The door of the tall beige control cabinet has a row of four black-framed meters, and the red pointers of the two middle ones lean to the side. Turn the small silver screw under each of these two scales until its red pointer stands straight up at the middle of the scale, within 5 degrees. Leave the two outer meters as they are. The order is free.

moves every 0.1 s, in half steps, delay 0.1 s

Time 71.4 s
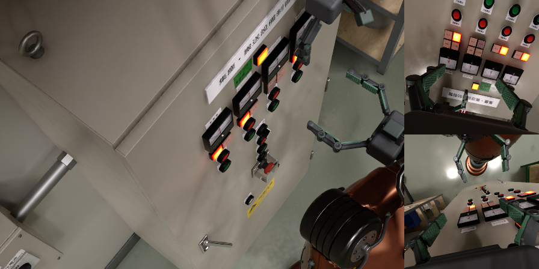C569 R540790405500600500437500422138e616767398 L543816381422500562438500422137e537764301

hold
hold
hold
hold
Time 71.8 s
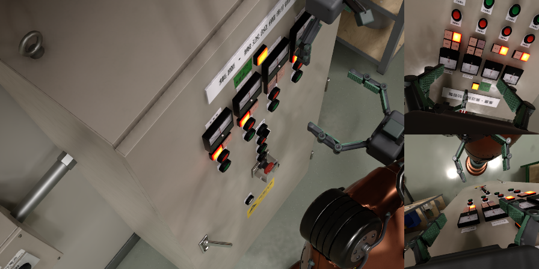C569 R540790405500600500437500422138e616767398 L543816381422500562438500422138e537765301

hold
hold
hold
hold
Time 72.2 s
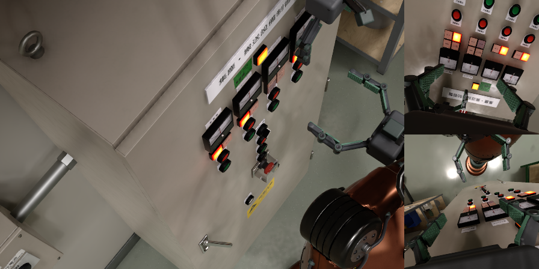C569 R540790405500600500437500422138e616767398 L543816381422500562438500422138e537765301

done
